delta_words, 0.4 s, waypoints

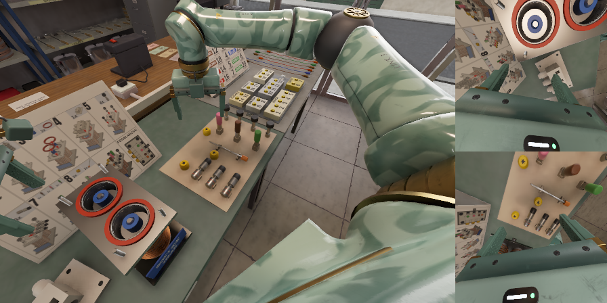R -77 314 412, -1 100 0, 99 1 11, 110. L -357 299 130, 1 100 1, 43 0 -91, 88. Base. Camera 519, 0 76 65, 100 0 0

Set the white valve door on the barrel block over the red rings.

R right 0 L left 59 down 32 away 4 ccw 16 B500500500
